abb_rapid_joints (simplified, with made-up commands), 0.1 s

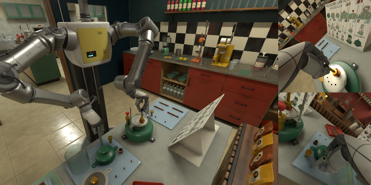R joints 59 62 -126 129 -13 -69 128, 423 -243 121, 1 0 -100, 100 0 1, 15, tips 15 28 134, 17 73 135, 7 47 80, -11 43 71. L joints 101 8 -121 75 -83 79 -22, 546 1 211, 0 0 -100, -25 -97 0, 7, tips 16 -38 134, 26 -62 136, 7 -60 136, -11 -46 60. Torso joints 894. Base. Camera 980 -506 700, -59 65 -48, 74 67 0
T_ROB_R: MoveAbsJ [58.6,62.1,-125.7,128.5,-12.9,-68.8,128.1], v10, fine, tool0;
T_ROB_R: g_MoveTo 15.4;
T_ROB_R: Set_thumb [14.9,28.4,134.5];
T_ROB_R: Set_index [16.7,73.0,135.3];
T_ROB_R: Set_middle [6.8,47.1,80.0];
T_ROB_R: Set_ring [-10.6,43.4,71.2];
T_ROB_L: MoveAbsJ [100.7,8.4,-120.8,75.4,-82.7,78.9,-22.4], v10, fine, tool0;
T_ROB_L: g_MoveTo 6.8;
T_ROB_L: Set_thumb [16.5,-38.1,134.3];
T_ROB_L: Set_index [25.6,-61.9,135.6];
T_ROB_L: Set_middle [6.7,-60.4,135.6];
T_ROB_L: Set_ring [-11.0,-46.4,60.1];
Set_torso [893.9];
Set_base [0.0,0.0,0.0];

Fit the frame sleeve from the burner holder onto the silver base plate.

T_ROB_R: MoveAbsJ [58.6,62.1,-125.7,128.5,-12.8,-68.7,128.1], v10, fine, tool0;
T_ROB_R: g_MoveTo 15.1;
T_ROB_R: Set_thumb [14.8,29.1,133.9];
T_ROB_R: Set_index [16.6,73.1,135.6];
T_ROB_R: Set_middle [5.9,47.1,80.0];
T_ROB_R: Set_ring [-10.6,43.4,71.3];
T_ROB_L: MoveAbsJ [99.5,8.1,-120.2,71.9,-79.3,81.3,-20.1], v150, fine, tool0;
T_ROB_L: Set_thumb [16.5,-37.1,134.3];
T_ROB_L: Set_index [25.6,-62.9,135.6];
T_ROB_L: Set_middle [6.7,-61.4,135.6];
T_ROB_L: Set_ring [-10.9,-46.4,60.0];
